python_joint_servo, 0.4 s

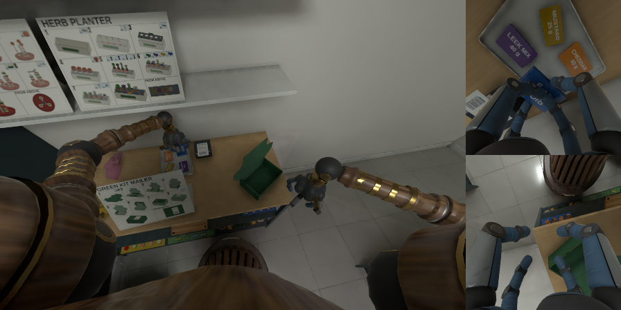R joints 80 73 -119 137 57 -84 18, 407 -301 212, 0 0 -100, 71 71 0, 80, tips 0 -50 179, 50 0 179, 0 50 179, -50 0 179. L joints 53 68 -104 69 72 -69 -40, 736 441 92, 2 1 -100, -46 89 0, 65, tips 0 33 179, 8 0 164, 0 -52 183, -7 0 164. Torso joints 612. Base. Head 5 55. Camera 108 6 966, 57 5 -82, 9 -100 0
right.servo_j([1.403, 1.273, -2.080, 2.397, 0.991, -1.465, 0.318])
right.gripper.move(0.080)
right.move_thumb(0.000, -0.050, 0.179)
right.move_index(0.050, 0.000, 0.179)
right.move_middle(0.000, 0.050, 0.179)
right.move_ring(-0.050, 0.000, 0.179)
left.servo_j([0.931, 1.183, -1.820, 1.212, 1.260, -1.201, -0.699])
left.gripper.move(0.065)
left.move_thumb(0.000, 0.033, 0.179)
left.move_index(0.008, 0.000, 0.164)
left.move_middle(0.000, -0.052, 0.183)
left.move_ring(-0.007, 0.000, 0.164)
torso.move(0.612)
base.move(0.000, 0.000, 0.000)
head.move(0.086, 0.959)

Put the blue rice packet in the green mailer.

right.gripper.move(0.079)
right.move_thumb(0.000, -0.050, 0.178)
left.servo_j([0.927, 1.187, -1.821, 1.205, 1.274, -1.203, -0.707])
left.gripper.move(0.050)
left.move_thumb(0.000, 0.026, 0.176)
left.move_index(0.003, 0.000, 0.160)
left.move_middle(0.000, -0.043, 0.181)
left.move_ring(-0.002, 0.000, 0.160)
